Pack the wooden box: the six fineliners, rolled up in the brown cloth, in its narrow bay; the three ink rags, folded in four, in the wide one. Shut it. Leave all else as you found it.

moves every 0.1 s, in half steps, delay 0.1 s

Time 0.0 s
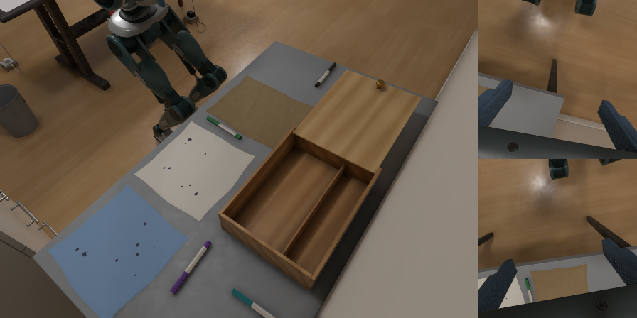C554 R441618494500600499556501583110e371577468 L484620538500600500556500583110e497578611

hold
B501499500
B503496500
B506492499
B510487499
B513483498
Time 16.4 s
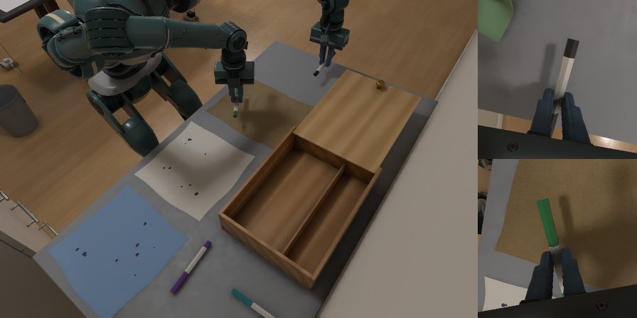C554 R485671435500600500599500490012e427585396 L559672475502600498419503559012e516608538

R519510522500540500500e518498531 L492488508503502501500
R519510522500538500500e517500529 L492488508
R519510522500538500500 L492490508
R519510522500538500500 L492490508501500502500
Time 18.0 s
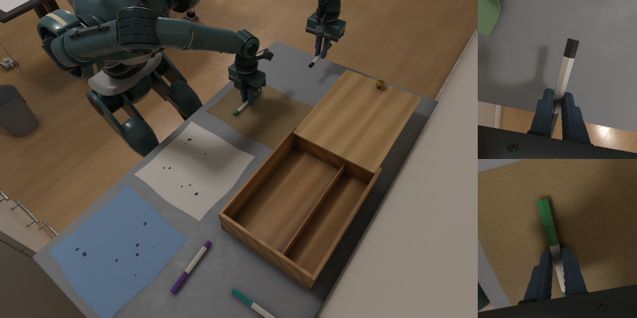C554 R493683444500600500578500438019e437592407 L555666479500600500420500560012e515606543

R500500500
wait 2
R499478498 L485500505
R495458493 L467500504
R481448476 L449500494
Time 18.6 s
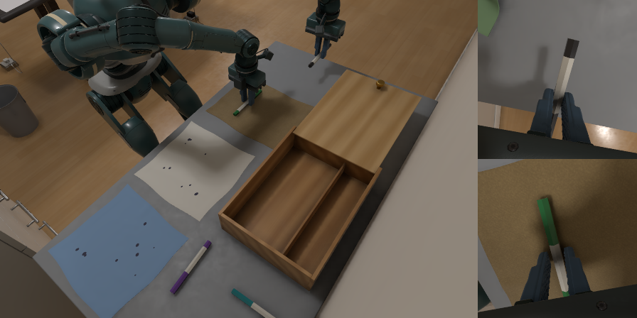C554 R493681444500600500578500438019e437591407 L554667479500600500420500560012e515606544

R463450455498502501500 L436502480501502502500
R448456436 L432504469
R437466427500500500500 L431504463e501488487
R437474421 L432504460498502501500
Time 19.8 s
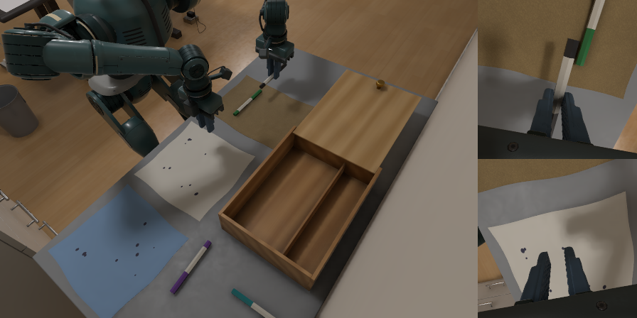C554 R464662396501600500579499438019e395583373 L512670458500600501422499563012e516602531

R461490406500498500500e436530469 L454514440
R465490417e445534474 L458512449
R468492429498498501500 L463510455
R476494445 L474508466
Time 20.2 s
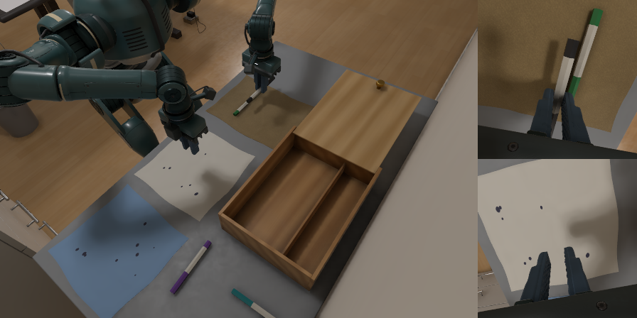C554 R456660376500600500580500440019e381590366 L502673446499600500422499563012e515602518

R486496463 L483504477
R492498482500500500500 L491502489
R498500495
hold
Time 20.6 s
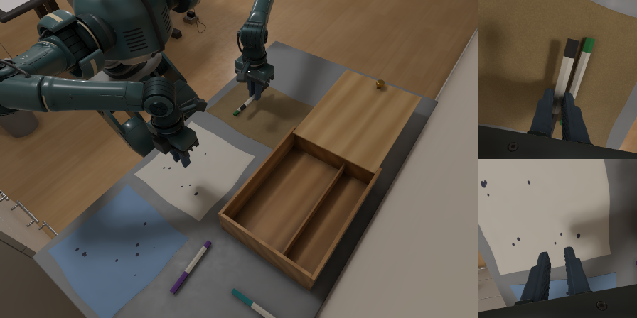C554 R452659368500600500580500441019e377592365 L498674440499600500422499562012e514603512

hold
hold
R500500500 L502516499e499502494
L503532497499500498500e500508489
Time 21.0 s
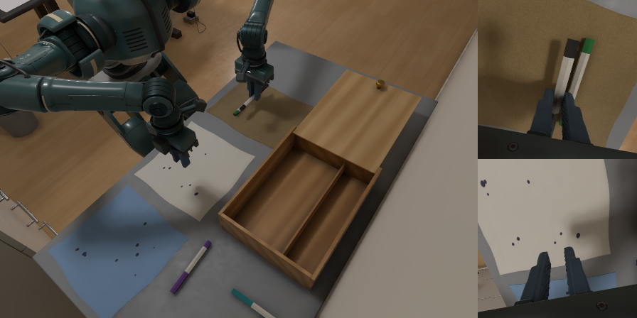C554 R452659368500600500580500441019e377592365 L498674440499600500422500563012e514603512

L503538497
L504536498
L502524499
hold
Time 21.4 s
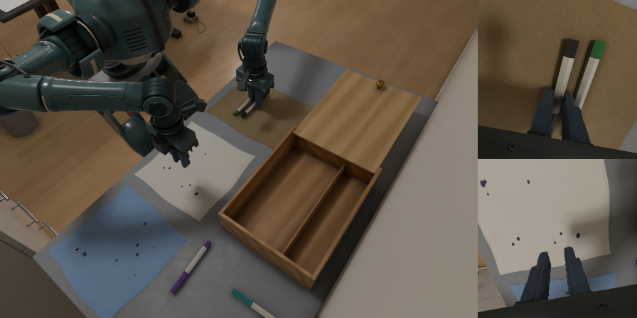C554 R452659368500600500580500441019e377592365 L499682440500600500422500563012e514606510

hold
hold
L500500500500500500510
L500500500500500500505
hold
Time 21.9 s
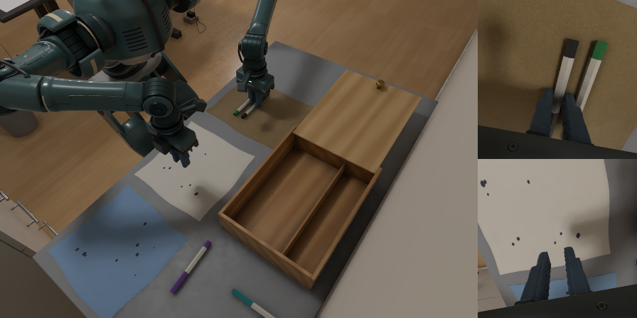C554 R452659368500600500580500441019e377592365 L499682439500600500422500563018e514606510

hold
hold
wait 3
L500478500
L503454503500498500500
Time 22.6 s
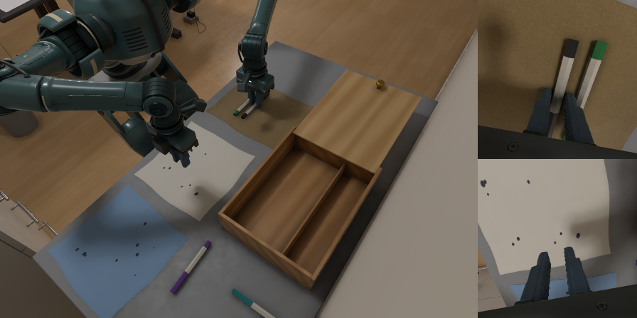C554 R452659368500600500580500441019e377592365 L499682439500600500422500563017e514606510

L519438513499490498500
L535436524499480498500
L552440534497472497500
L561448539497466497500
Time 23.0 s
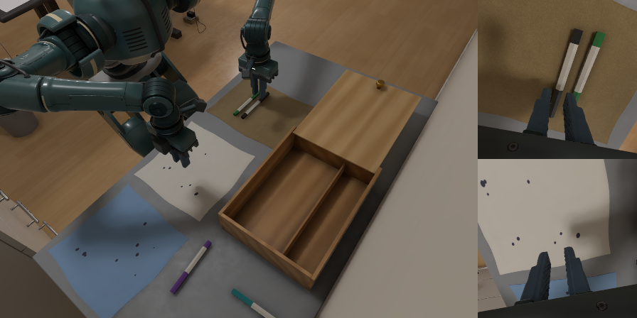C554 R452659368500600500580500441019e377592365 L502670442501600499417501556017e514601515

L566452541496464495500e498478555
L564452542496464495500e496478554
L564452542496462495500e494482551
L566456541494464496500
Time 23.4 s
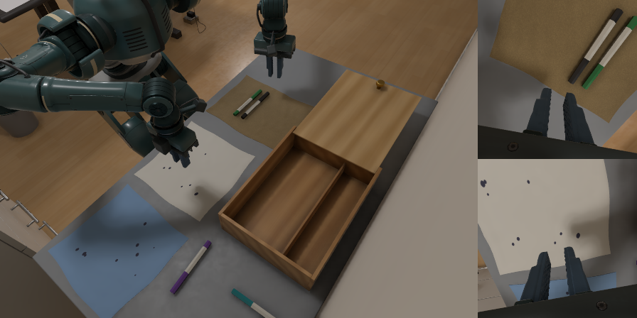C554 R452659368500600500580500441019e377592365 L516659451504600496406506533017e514596527

L562466536492466497500
L558476531491466495500
L557484530489464494500
L556488528487464495500
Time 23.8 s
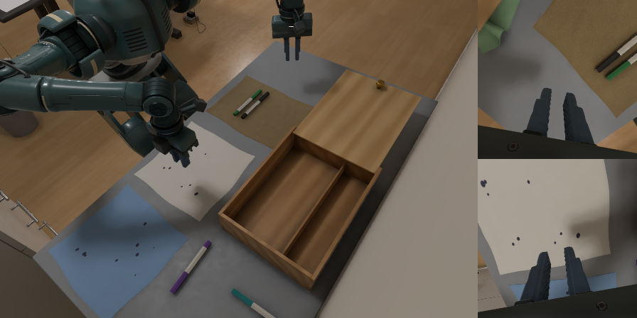C554 R452659368500600500580500441019e377593365 L529652459509599492401509507017e513595537

L556488528487466495500
L554488529489466496500
L554488529489466496500
L556488528487466495500e494500527
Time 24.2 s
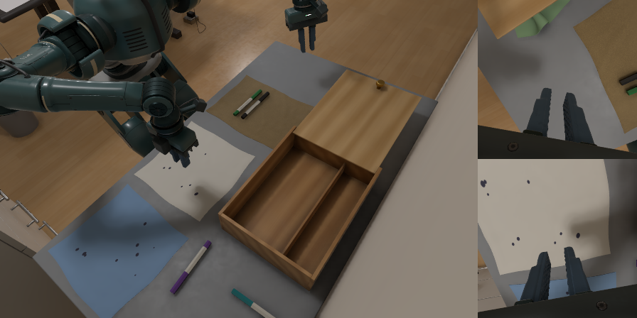C554 R452659368500600500580500441019e377593365 L541649465515598486403511479017e512597545

L556488528487466495500
L554486529489468494500
L548490525489470496500
L540490522489474496500
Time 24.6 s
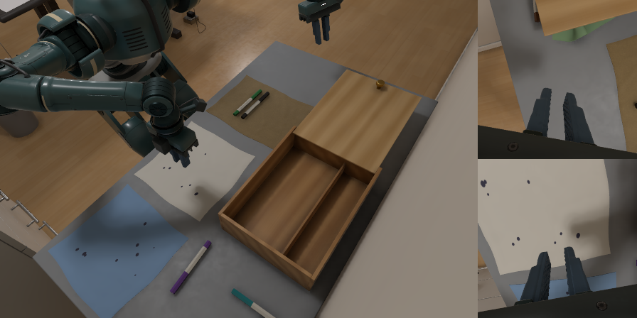C554 R452659368500600500580500441019e377592365 L553646471522596481412511455017e511598550

L531494517492480497500
L520494511497488497500
L511498506499494498500
hold
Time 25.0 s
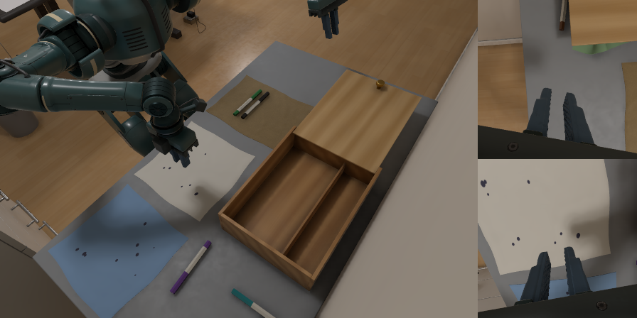C554 R452659368500600500580500441019e377592365 L560645474527594480420510441017e511599552

hold
hold
B502498500
B507492499
B514484499
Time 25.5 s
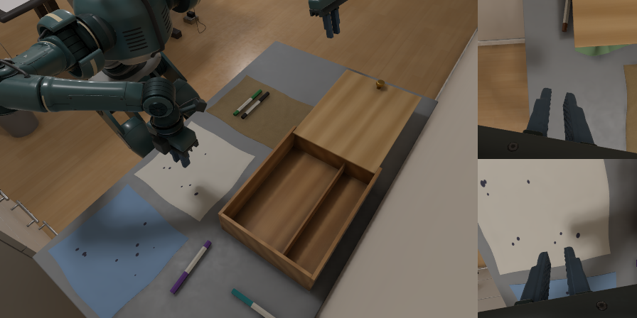C554 R452659367500600500580500441019e377592365 L561645475527594480420510440017e511599552

L498500496500500500500 B521476498
B525471498
B525471498
B523473499
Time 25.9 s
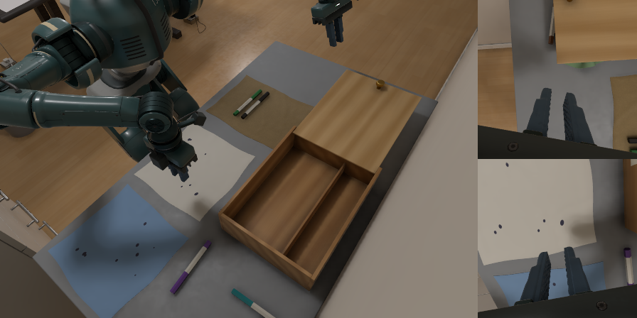C554 R452659355500600500580500440019e377592353 L562645461527594479420510441017e512599539

B519478499
B513486499
B505494499
hold
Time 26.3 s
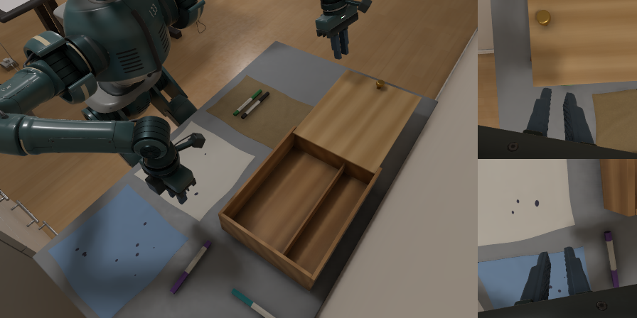C554 R453659341500600500580500440019e377592340 L562645447527594480420510441017e513599526

hold
hold
hold
hold
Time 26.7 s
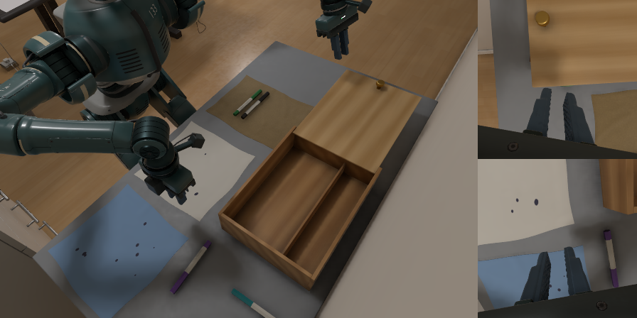C554 R452659342500600500580500440019e377592340 L562645448527594479420510441017e513599526

R502504484500500500509 L511502495497496499531
R506510464500498500500 L523506488495492498500
R510516443500496500500 L535512480492490497500
R512520429500496500500 L544514476489486496500
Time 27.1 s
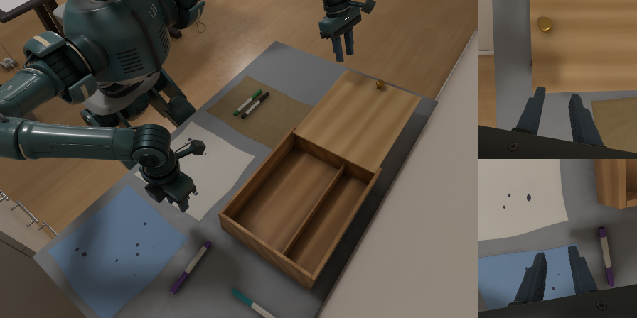C554 R453660336500600500581500441028e378593339 L566645446529593478422509438035e514599524

R512520423500496500500 L550514476488484497500
R511522421500496500500 L550514476488484497500
R511526427 L550514474487484495500
R513530435499498498500 L548514474487484495500
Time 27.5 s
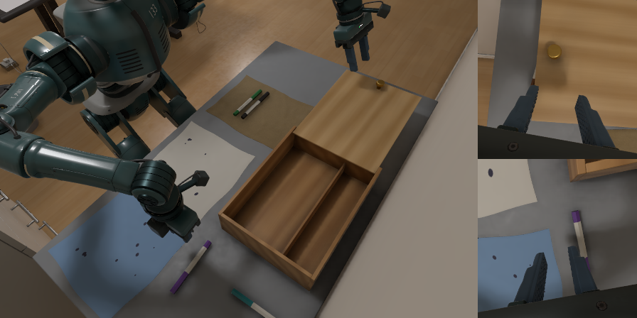C554 R456665320500600501582501443028e382598338 L576648440534590473430505428048e516601518

R511538451 L543512479489486496500
R508542468498498501500 L538510481492488497500
R505538482 L529506487494492496500
R505528491 L520506491495494498500
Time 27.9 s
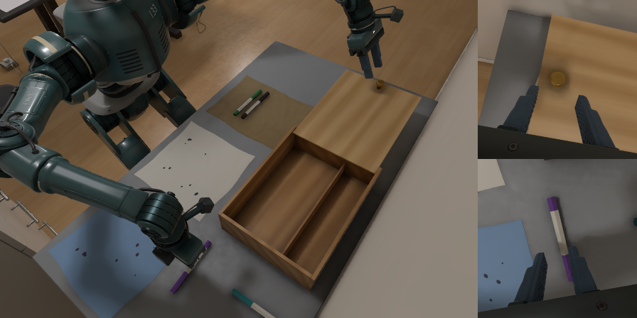C554 R458673311500600500583501444028e388604338 L585651436538588471438501422048e517604512

R502516495 L511502495
R501506497
hold
hold
hold
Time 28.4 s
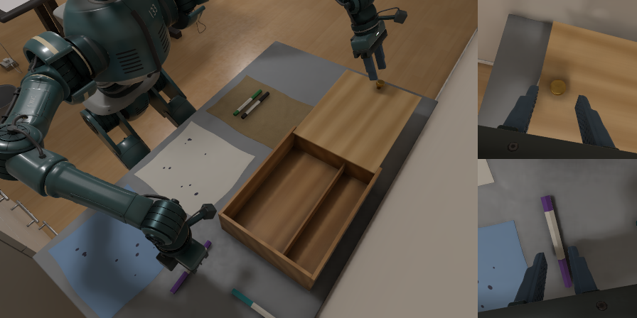C554 R459676310500600500583500444028e390606338 L587652435540587470439500421048e518604510

hold
R500504500500500500497 L502506499500500500496
R500510500 L505512496
R500514500 L508518492
R500514500 L508518492
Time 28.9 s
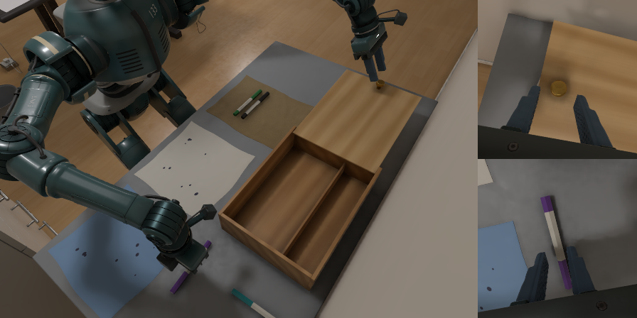C554 R459677310500600500583500444025e390606337 L588653434539587470439500421044e518605509

R500516500500502500500e501500502 L508520494
R500516500e501500502 L508520494
R500514500e502506499 L508520492
R500516500e502508499 L508518492
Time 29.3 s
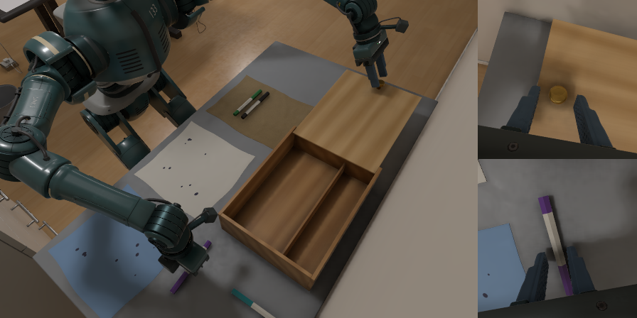C554 R459681310500600500583500444025e391607337 L590657433539587470439500421044e519607506

R500514500e502506499 L507516495
R500510500e500504500 L505512498
hold
hold
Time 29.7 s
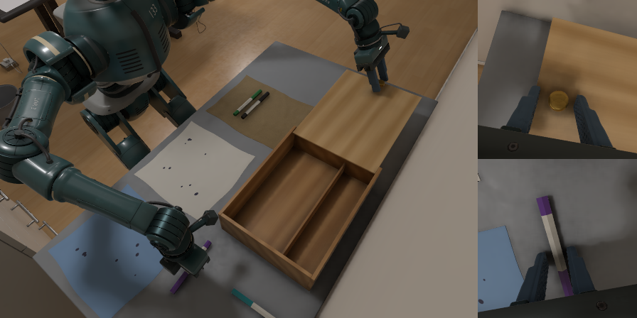C554 R459683310500600500583500444025e391608337 L591661432539587470439500421044e519609504

hold
R500500500500502500495 L500500500499500498495
hold
R500500500500500500495 L500500500500500500495
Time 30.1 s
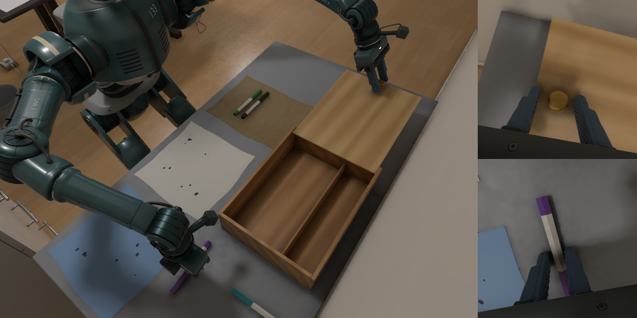C554 R459683310500600500582500443020e391608337 L591661432540586469439500421039e519609504

L500500500500500500495
R500500500500500500495
L500500500500500500495
R500500500500500500496
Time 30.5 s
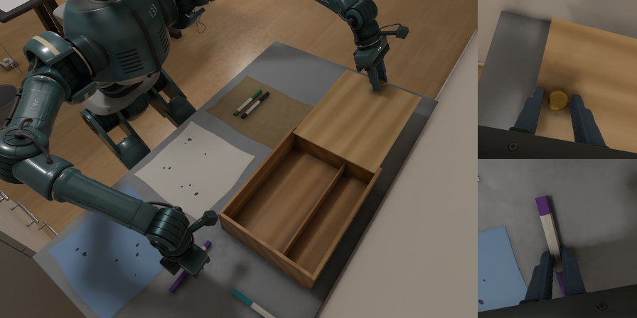C554 R459683310500600500582500443013e391608337 L591661432540586469439500421030e519609505

L499500498500500500495
R500500500500500500496
L500500500500500500495
hold
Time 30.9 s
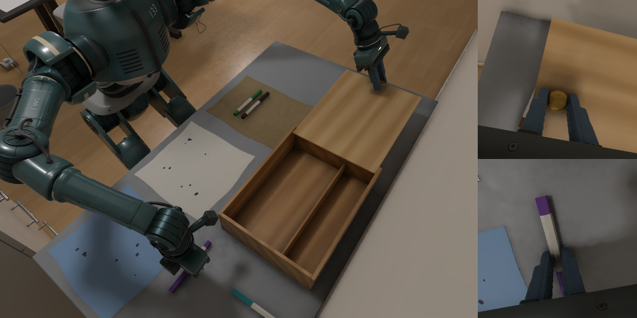C554 R459683310500600500582500443012e391608337 L591661432540586469439500421023e519609504

L500500500500500500495
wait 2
L499500498
L498500495
L493500490500500500504
L493500488
L493500490
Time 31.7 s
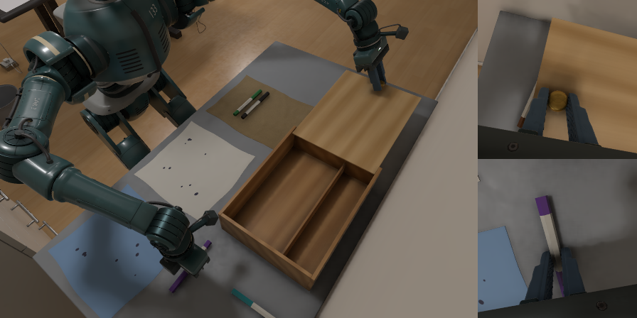C554 R459683310500600500582500443012e391608337 L590661431540586469439500420023e519609504

L493500490
L493500490
L493500490
L493500490
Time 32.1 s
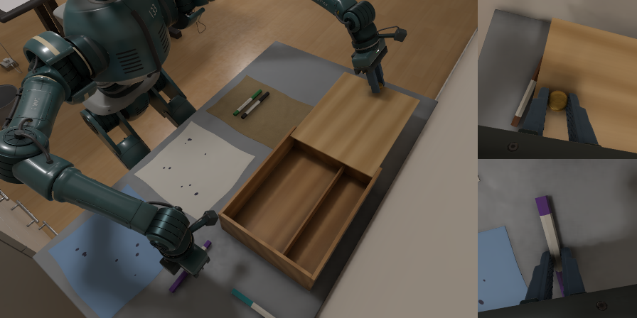C554 R459683310500600500582500443012e391608337 L589661429540586470439500420023e519609503

L493500488
L493500488
L493500490
L493500490
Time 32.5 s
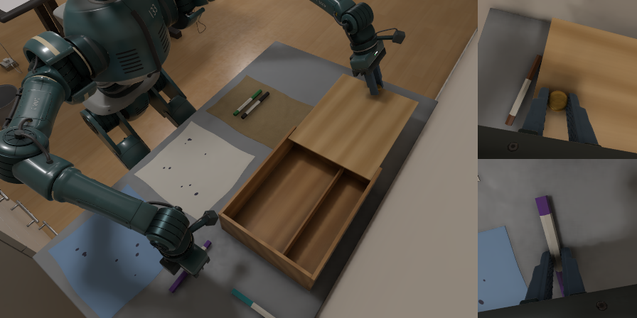C554 R459683310500600500582500443012e391608337 L587661427540586470440500420023e519608502

L493500490
L493500490
L493500490
L493500490
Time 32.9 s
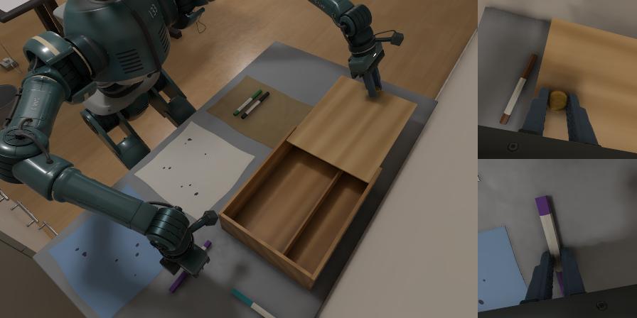C554 R459683310500600500582500443012e391608337 L586661425540586470440500420023e519608502

L493500490
L493500490
L493500490
L493500490
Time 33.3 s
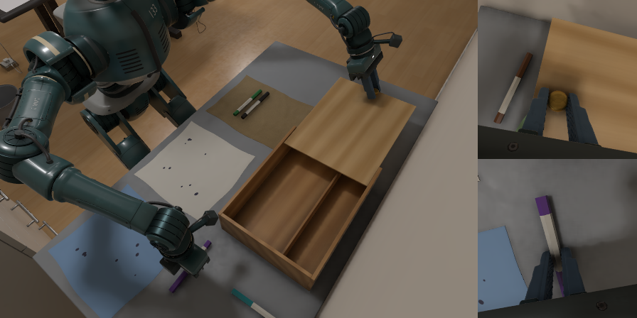C554 R459683310500600500582500443012e391608337 L584661423540586470440500420023e519608501

L493500490
L493500490
L493500488
L493500488
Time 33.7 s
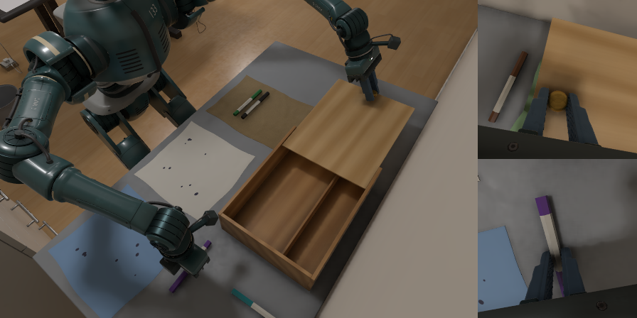C554 R459683310500600500582500443012e391608337 L583661421540586470440500420023e519607500

L493500490
L494500492
L493500490
L493500490
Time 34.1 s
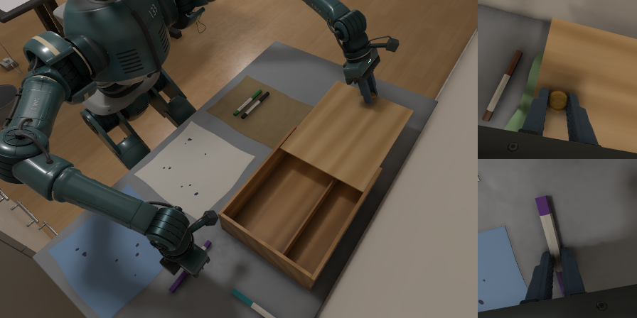C554 R459683310500600500582500443012e391608337 L581661419540586470440500420023e519607498

L493500490
L493500490
L493500488
L493500490
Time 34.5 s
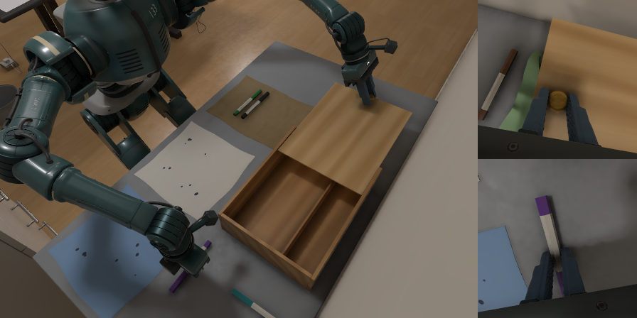C554 R459683310500600500582500443012e391608337 L579661417540586470440500420023e519607497

L493500490
L493500490
L493500490
L493500490
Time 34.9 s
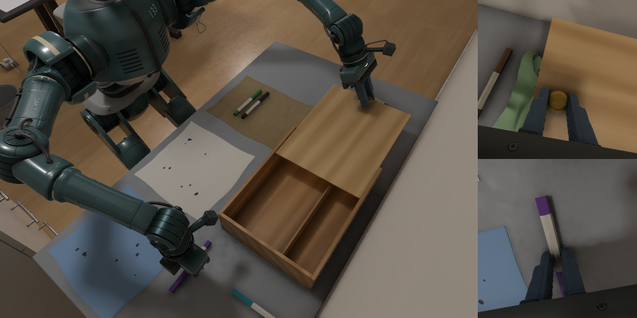C554 R459683310500600500582500443012e391608337 L578661415540586470440500420023e518607496

L493500490
L493500490
L493500490
L493500490
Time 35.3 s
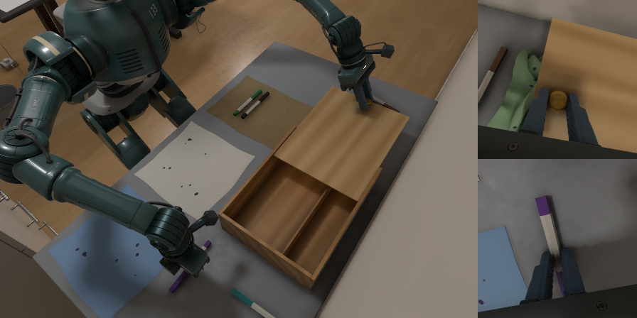C554 R459683310500600500582500443012e391608337 L576661413540586470440500420023e518607495

L493500490
L493500490
L493500490
L493500490
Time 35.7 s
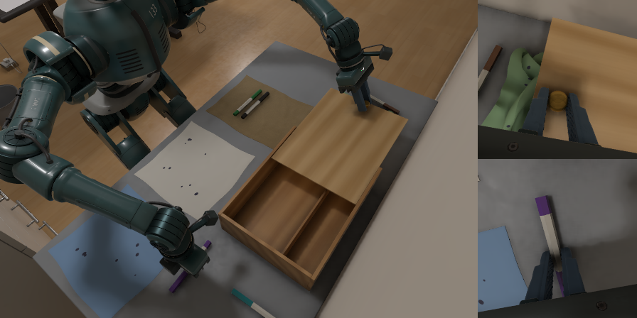C554 R459683310500600500582500443012e391608337 L575661411540586470440500420023e518606494

L493500488
L493500488
L493500490
L495500489
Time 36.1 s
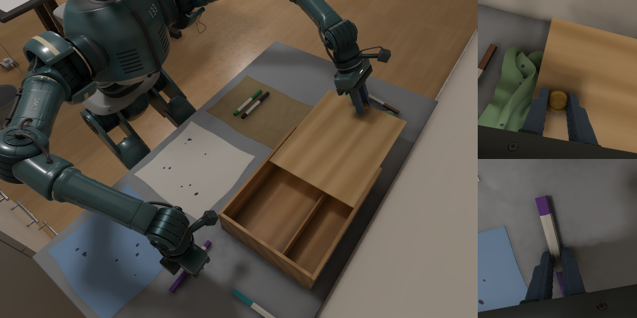C554 R459683310500600500582500443012e391608337 L573661409540587470440500420023e518606492

L493500490
L493500490
L493500490
L493500490
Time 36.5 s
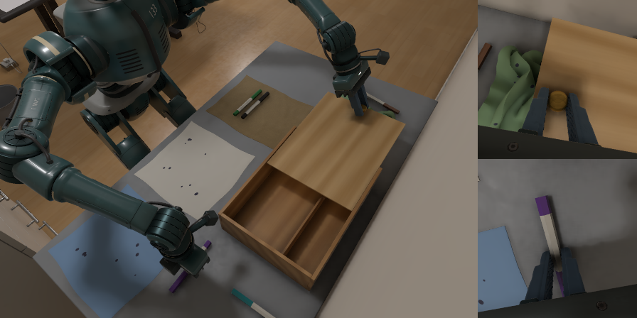C554 R459683310500600500582500443012e391608337 L572661407540587470439500420023e518606491

L493500488
L493500488
L493500490
L494500492
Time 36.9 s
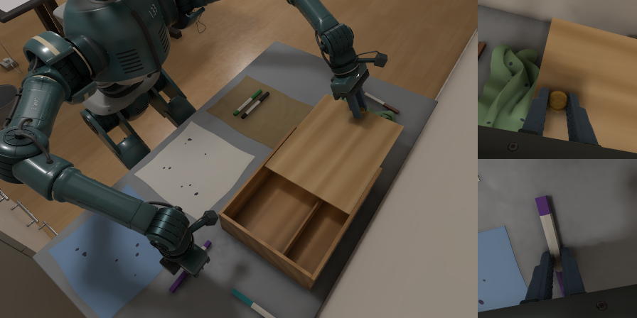C554 R459683310500600500582500443012e391608337 L570661405540587470440500420023e517606489

L493500490
L493500490
L493500490
L493500490
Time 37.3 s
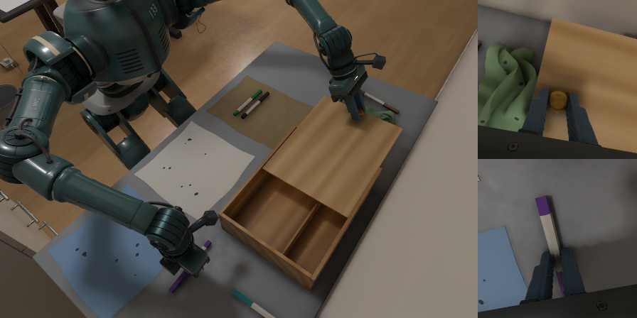C554 R459683310500600500582500443012e391608337 L569661403540587470440500420023e517606488

L493500488
L493500490
L493500490
L493500490
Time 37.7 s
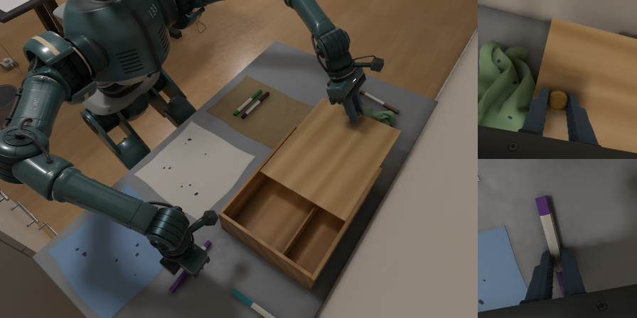C554 R459683310500600500582500443012e391608337 L567661401540587470440500420023e517606486

L493500490
L493500490
L493500490
L493500490
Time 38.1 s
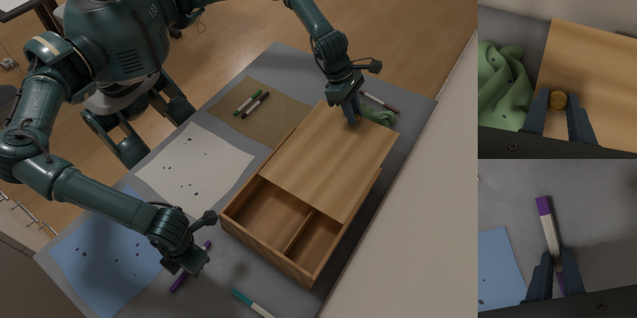C554 R459683310500600500582500443012e391608337 L566661399540587470440500420023e516606485

L495500489
L495500489
L493500490
L493500490
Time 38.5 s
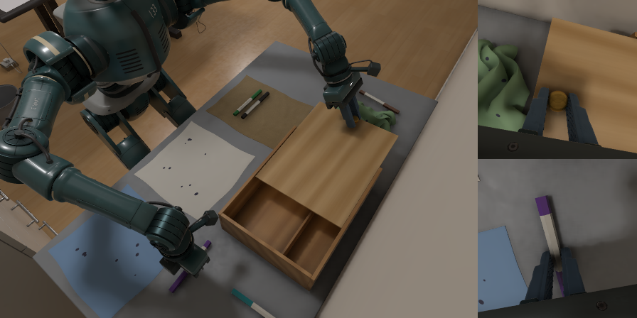C554 R459683310500600500582500443012e391608337 L564661397540587470439500420023e516606483

L493500490
L493500490
L493500490
L493500490
